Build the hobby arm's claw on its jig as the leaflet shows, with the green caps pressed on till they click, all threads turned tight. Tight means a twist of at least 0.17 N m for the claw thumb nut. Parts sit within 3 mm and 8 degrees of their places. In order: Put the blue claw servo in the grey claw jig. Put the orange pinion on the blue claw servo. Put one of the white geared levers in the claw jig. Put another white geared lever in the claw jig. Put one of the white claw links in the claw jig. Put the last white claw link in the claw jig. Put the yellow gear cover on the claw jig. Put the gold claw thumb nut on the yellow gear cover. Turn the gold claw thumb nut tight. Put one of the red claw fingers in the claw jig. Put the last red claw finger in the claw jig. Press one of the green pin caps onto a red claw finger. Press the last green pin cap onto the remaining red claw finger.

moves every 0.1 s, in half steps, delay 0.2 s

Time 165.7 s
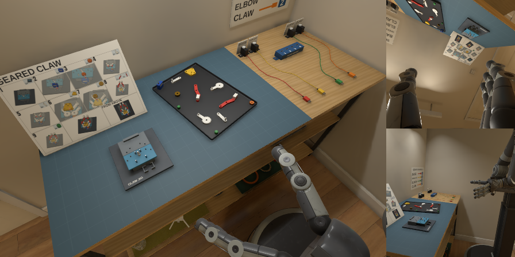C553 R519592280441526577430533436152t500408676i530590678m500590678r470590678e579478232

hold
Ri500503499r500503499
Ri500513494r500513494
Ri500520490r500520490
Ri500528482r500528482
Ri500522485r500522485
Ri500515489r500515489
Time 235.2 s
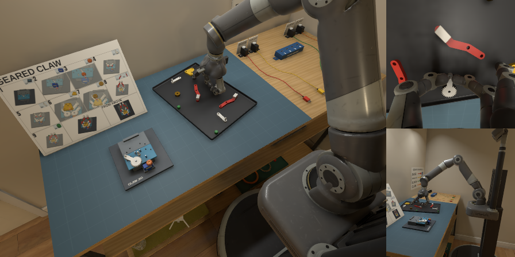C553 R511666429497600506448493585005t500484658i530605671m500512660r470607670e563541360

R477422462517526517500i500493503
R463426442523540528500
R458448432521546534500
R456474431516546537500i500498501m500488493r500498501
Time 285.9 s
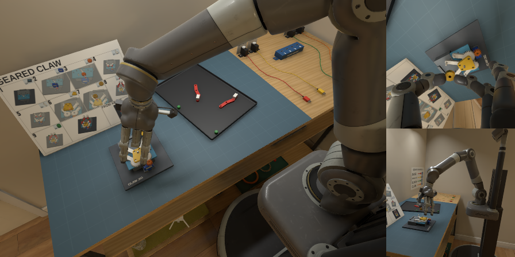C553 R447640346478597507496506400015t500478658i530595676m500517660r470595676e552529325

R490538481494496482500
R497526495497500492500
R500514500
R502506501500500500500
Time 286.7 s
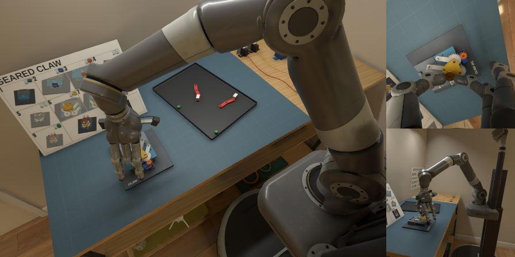C553 R444648338499600499502499400015t500478658i530595676m500517660r470595676e535540330

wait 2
R500502500
R502506501499500502500
R502508501
R500508503499500502500
R500510500
R500510500
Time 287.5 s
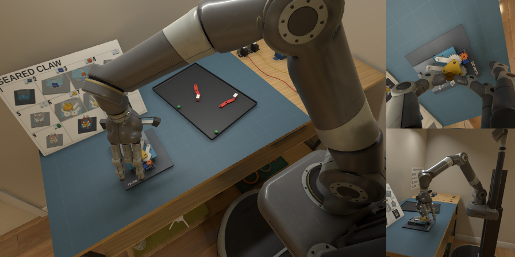C553 R444649338499600499502499400015t500478658i530595676m500517660r470595676e535540331

R500506500
R500506500
hold
R500500500
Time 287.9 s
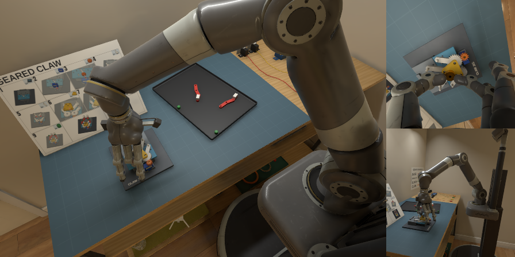C553 R444651338498600498502499400015t500479658i530595676m500517660r470595676e534540331

Rt500508496m500487493
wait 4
R500500500500544500500
R500500500500586500500
R499500502500600500500
R499500502498600499500
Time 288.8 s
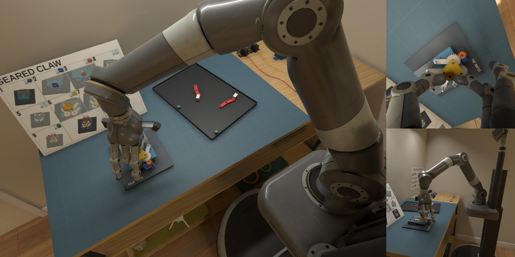C553 R444651338498600499478498402015t500479658i530595676m500517661r470595676e534540330

R499500502500600500500
R499500502500600500500
R499500502500598500500
R500500503500598500500
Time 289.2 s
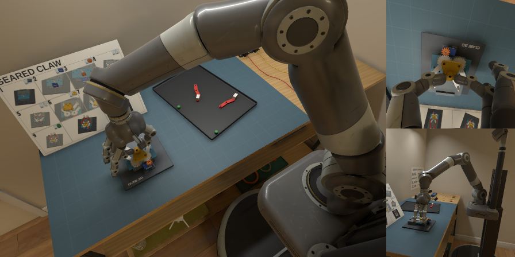C553 R444651338498600500416498446015t500479658i530595676m500517661r470595676e533539325

R502500501500600500500
R502502501500602500500
R502502501501604498500
R502500501501604498500
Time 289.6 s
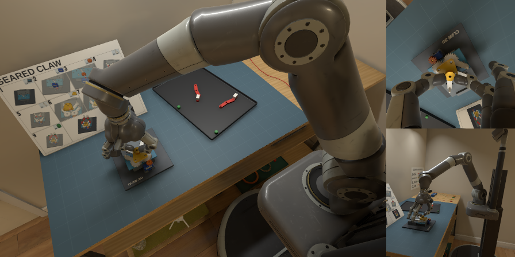C553 R444651338499600501402499521015t500479658i530595676m500517661r470595676e532539320

R502502501500604500500
R502502501502604501500
R502502501500604500500
R502502501500604500500
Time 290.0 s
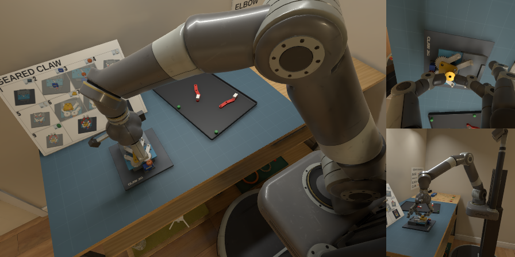C553 R444651339501600502448499586015t500479658i530595676m500517661r470595676e530539314

R502502501501606498500e488506468
R503502500501606498500
R503502500501608498500
R503502500500610500500
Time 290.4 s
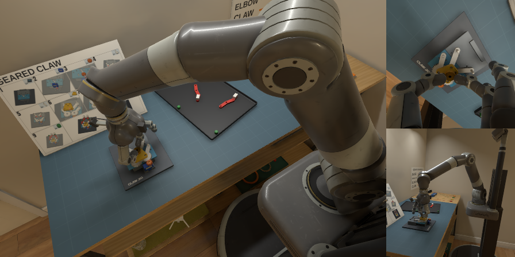C553 R444651339502600501528499596015t500479658i530595676m500517661r470595676e527540309

R501502498502610501500
R501502498501608498500
R501502498501610498500t500507497m500489494
R500502500501610498500t500503499m500495498
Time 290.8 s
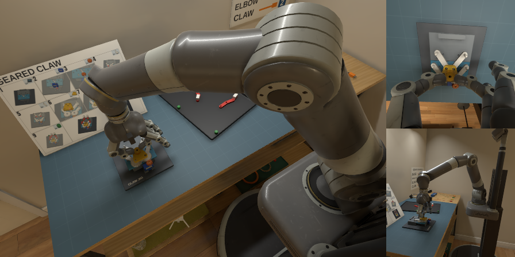C553 R444651338502600499591499542015t500479658i530595676m500517661r470595676e526541303

R500502500500606500500t500499500m500501500
R500502500500572500500t500498500m500502500
R500502500500526500500t500496500m500504500
R500500500t500495500i500502499m500506500r500502499
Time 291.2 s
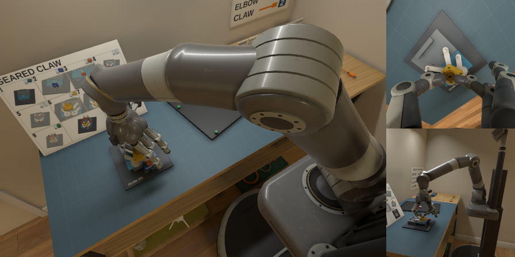C553 R444651338501600498593498464015t500478658i530595676m500517661r470595676e523543296

Ri500515492m500506500r500515492
Ri500517491r500519489
R500500500500496500500t500499500i500516490r500519488
R500500500500462500500i500515489r500516489
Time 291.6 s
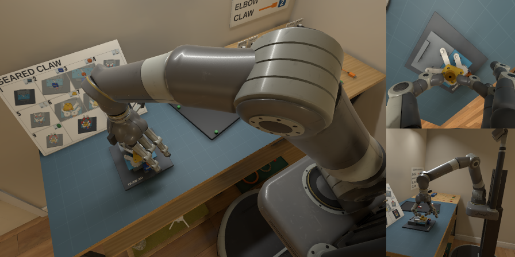C553 R444651338501600498591498459026t500474658i530602673m500523661r470602673e523544295

R502502501500418500500i500513490r500512491
R502502501500396500500i500509493m500500499
R500500500500392500500i500506496r500504497
R500500500500392500500
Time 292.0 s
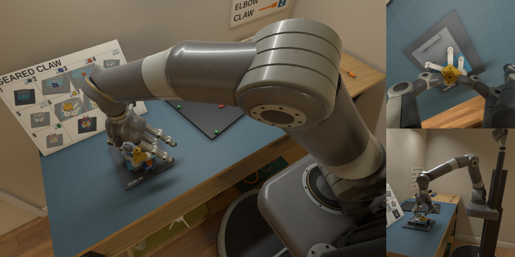C553 R444652338502600498600498500028t500473658i530621660m500524661r470622659e524543298

R499500502500392500500
R499500502500392500500
R500502500500392500500r500502498
R500502500500392500500
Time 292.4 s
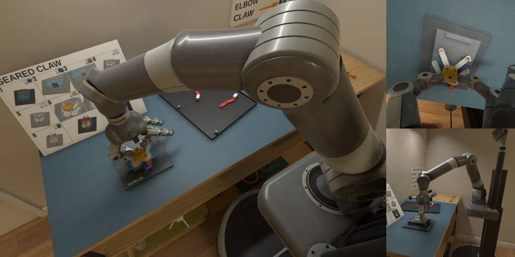C553 R444652339503600501566498575028t500473658i530625657m500524660r470623659e526541304

R500502500499392502500
R500502500499392502500
R500500500500394500500r500503497
R500500500500398500500
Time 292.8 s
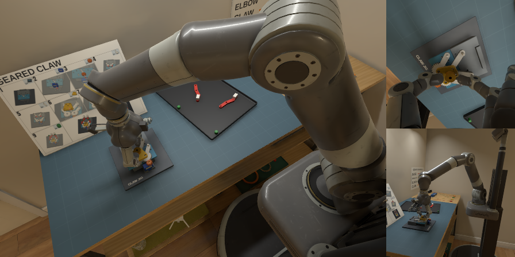C553 R444652339501600502487498599028t500473658i530624657m500524660r470623659e528540310

R500502500499398502500
R500502500499398502500
R500500500500398500500
R500500500500400500500
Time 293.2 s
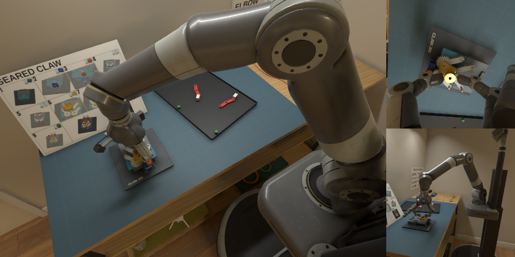C553 R444653338498600502419497558028t500473658i530624657m500524660r470622659e530539316

R500502500497402500500e505502522
R501502498497402500500
R501502498500402500500
R502500501500402500500
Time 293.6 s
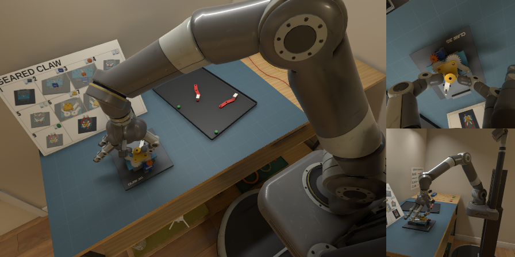C553 R444653338497600499401497484028t500473658i530624657m500524660r470622659e532539322

R502500501500400500500
R500500500500400500500
R500500500498402499500
R500500500498402499500
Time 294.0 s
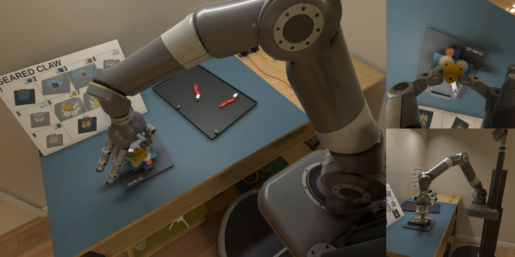C553 R444653338498600498441497419028t500473658i530624657m500524660r470622659e533540328

R500500500500402500500
R501500498500402500500t500505500m500495500r500502498
R503500500500402500500
R502500501499412502500t500505500
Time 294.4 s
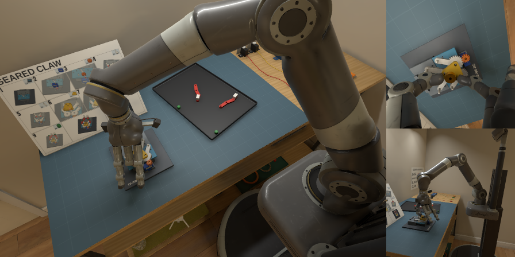C553 R444653338501600497514497401028t500473658i530624657m500524660r470622659e533542334

R500500500498448499500t500499500m500495500
Rt500500499m500498499
R498500499500500500500t500502498i500496503m500494497r500500499
R500500500t500506497i500493506m500490495r500496503
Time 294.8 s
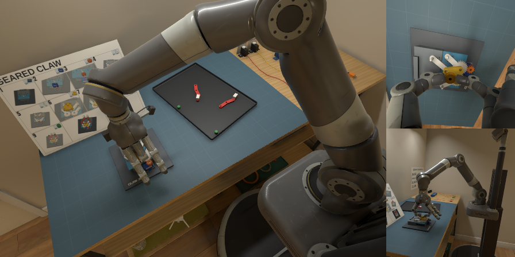C553 R444653338503600497562496422020t500476658i530624657m500520660r470621660e533544338

Rt500507497i500493506m500490495r500493506
R500500500500510500500t500507497i500492506m500489495r500494505
R500500500500548500500t500507497i500492506r500495503
R500500500500584500500i500492506r500496503
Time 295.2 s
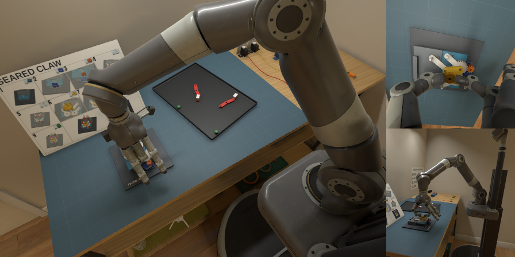C553 R444653338502600497561496421018t500477657i530618663m500518659r470614666e533544338

R500500500500598500500i500492505r500497502
R500500500501598498500i500492505
R499500502501598498500i500493504
R499500502500600500500i500493504
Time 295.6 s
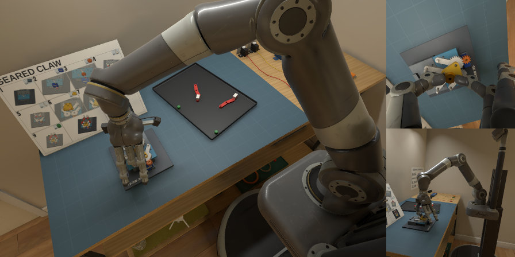C553 R444653338500600497502497400017t500478657i530608670m500518659r470608670e533542335

R500500500502600501500i500494503r500498501
R500500500500598500500
R499500502500598500500i500496502r500498501
R500500503500600500500i500496502r500497502
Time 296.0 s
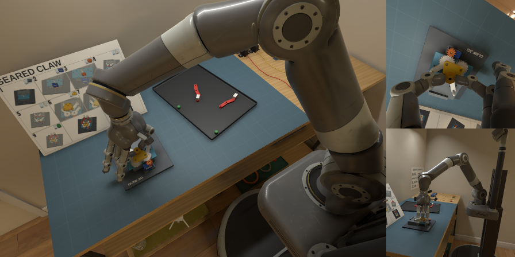C553 R444653338498600498432497427017t500478657i530600674m500518659r470607671e533540329

R502500501500600500500e495496466
R502500501501598498500
R502500501501598498500
R502500501500600500500i500498500r500501499
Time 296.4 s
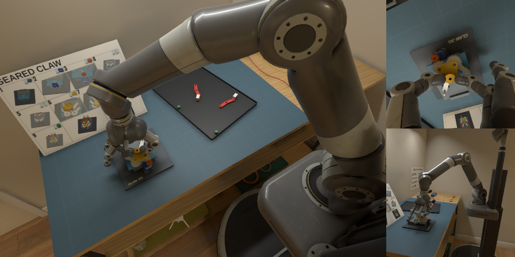C553 R444653338497600500400497496017t500478657i530597676m500518659r470604673e532539322

R502500501502600501500
R502500501502598501500
R502500501500600500500r500498501
R502500501500602500500
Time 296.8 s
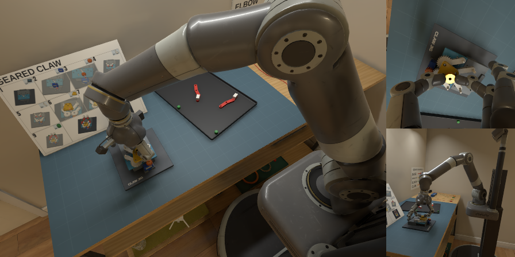C553 R444653338498600502426497567017t500478657i530594676m500518659r470604672e531539316

R503500500500604500500r500496502
R503500500500604500500
R500502500500604500500
R501500498500606500500r500497501
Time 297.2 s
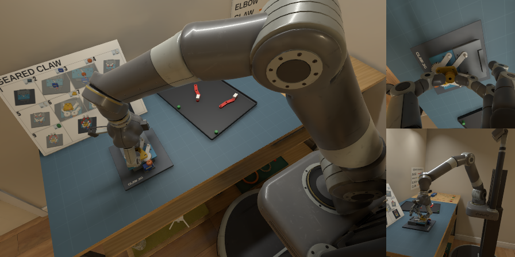C553 R444653339500600503497497600017t500478657i530594676m500518659r470602674e528540310

R503500500501608498500
R501502498501608498500
R501500498502608501500r500496501
R501500498502608501500
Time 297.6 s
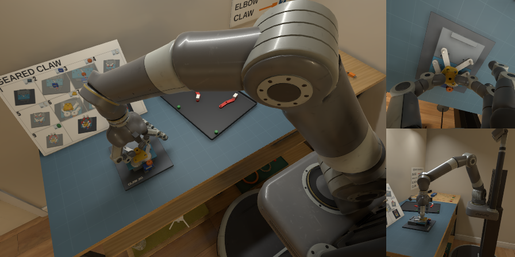C553 R444653339503600502572497569017t500478657i530594676m500518659r470598675e526541305

R500502500500610500500t500504498m500493497r500499501e483514464
R500502500501610498500t500501500m500499500r500502499
R500500500501594498500t500499500m500501500r500503499
R500500500500550500500t500497500m500502500
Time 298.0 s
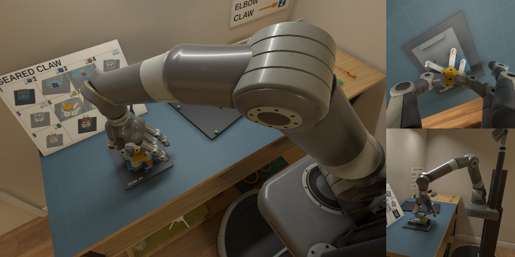C553 R444653338503600499599497490017t500478657i530594676m500518659r470596676e523544298

Rt500496500m500503500
hold
Ri500502499m500503500r500502499
R500500500500482500500i500514493r500513493
R500500500500436500500i500520489r500519489
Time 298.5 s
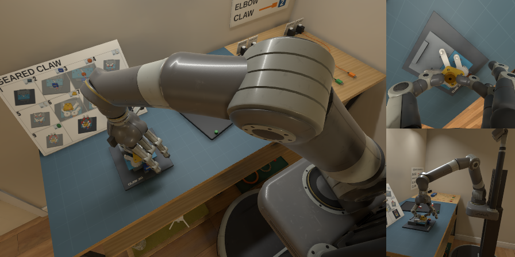C553 R444653338503600498591497459024t500474657i530594676m500522660r470598675e521546294

R502500501500400500500r500518488
R500498503500390500500i500515490r500513490
R500500500500390500500i500512491r500506495
R498500499499390502500t500501500i500510492r500504496
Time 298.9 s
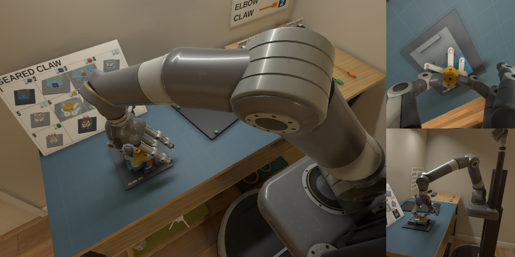C553 R444653338503600500600497501027t500473657i530611667m500524660r470616665e523544297

R500500500497392500500
R500498503500392500500r500505496
R500498500500392500500r500506495
R501500498499394502500r500505496
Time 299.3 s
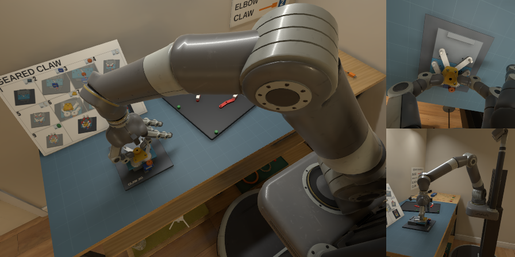C553 R444653339502600502564497577027t500474657i530623658m500524660r470616664e525541304

R500500500497396500500r500505496
R499498502500398500500r500505496
R500500500500398500500
R501500498498398499500
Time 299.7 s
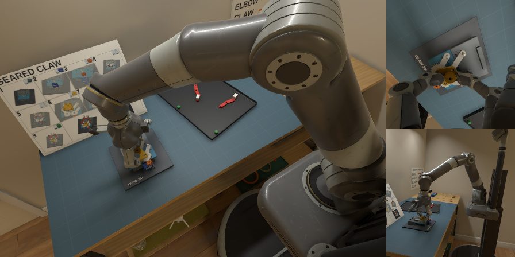C553 R444653339500600503486497599026t500474657i530624657m500524660r470621661e528539310

R500500500498400499500
R500500500499402502500
R500500500499402502500
R500498500500402500500
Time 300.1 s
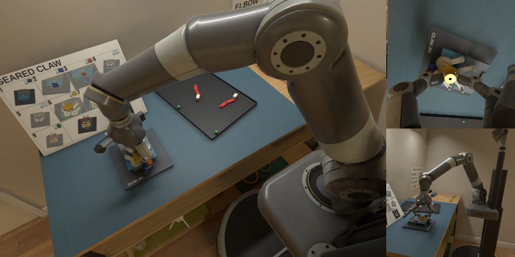C553 R444653338498600502419498559026t500474657i530624657m500524660r470624657e530539317

R500500500500402500500
R500500500500402500500
R502500501498402499500
R500500500498402499500
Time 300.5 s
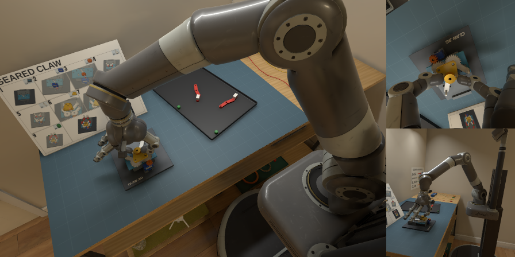C553 R444653338497600500401497486026t500474657i530624657m500524660r470625657e532539323

R500500500500402500500
R501500498500402500500
R501500498500402500500
R502500501499402502500e500508518
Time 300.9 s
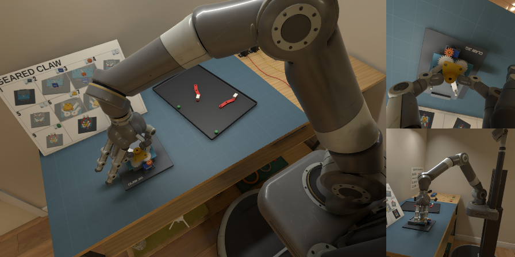C553 R444653338499600498439497421026t500474657i530624657m500524660r470625657e533540329

R502500501497402500500t500502500m500498500
R500500500500400500500t500505500m500495500
R499500502500400500500
R500500500500424500500m500495500
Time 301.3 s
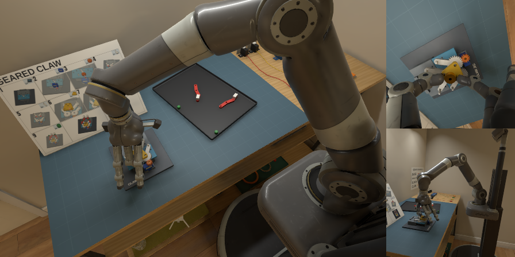C553 R444653338500600497512497401026t500474657i530624657m500523660r470625657e533542334

R501500498500466500500t500499500m500499499
Rt500502498i500496503m500494497r500497503
Rt500505497i500493506m500490495r500493506
Rt500506497i500492506m500489495r500493506
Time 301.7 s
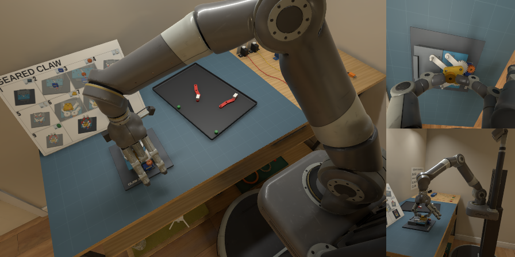C553 R444653338502600498562497422020t500477658i530624657m500520660r470625657e533544338

R500500500500524500500t500507497i500492506r500492506
R500500500500564500500i500492506m500490496r500492506
R500500500500592500500i500492505r500492506
R500500500500600500500i500492505r500492505
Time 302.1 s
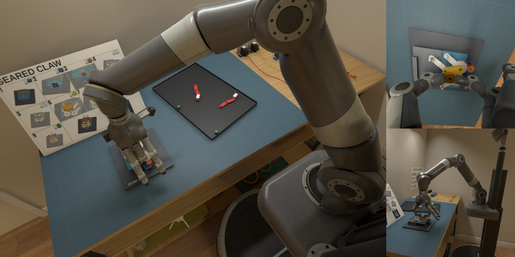C553 R444653338502600497556497417018t500477657i530616664m500518659r470618663e533544337

R500500500500600500500i500492505r500492505
R500500500501600498500i500492505m500489495r500493505
R500500500500598500500i500492505r500492505
R500500500500598500500i500491504r500495503
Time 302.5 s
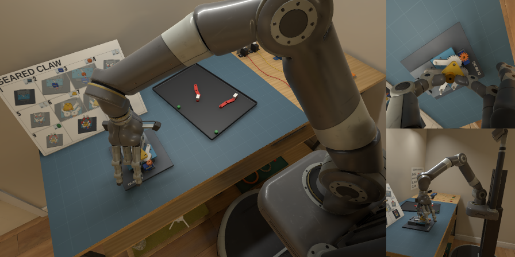C553 R444653338499600497485497401017t500478657i530607670m500518659r470607670e533541332

R502500501500600500500i500493504r500501499
R500500500500600500500i500495502r500501499
R500500500500598500500r500499500
R502502501500598500500
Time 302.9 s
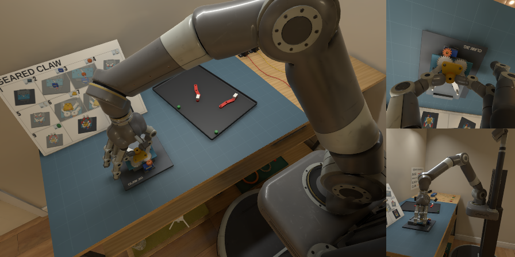C553 R444653338498600498420497440017t500478657i530597675m500518659r470601674e533540327

R502500501500598500500r500497502
R500500500501600498500r500496502
R500500500501600498500
R500500500502598501500r500499500
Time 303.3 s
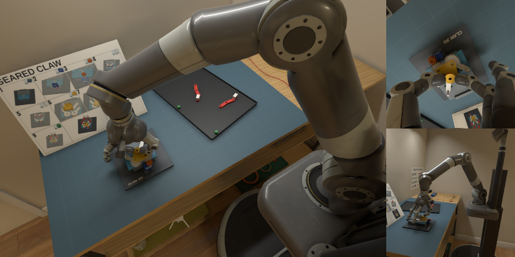C553 R444653338497600500401497513017t500478657i530595676m500518659r470601674e532539321

R500500500502600501500r500499500
R500500500500602500500
R500502500500602500500r500497501e488504468
R500502500500602500500
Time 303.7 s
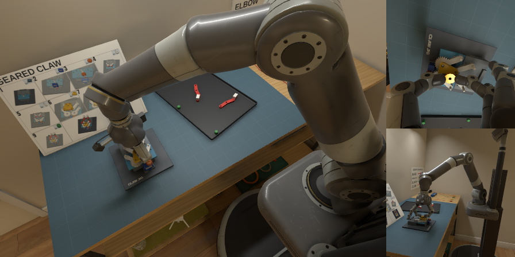C553 R444653339499600502439497579017t500478657i530595676m500518659r470598675e530539315

R500500500500604500500
R500500500501606498500
R500500500501608498500
R500502500502608501500
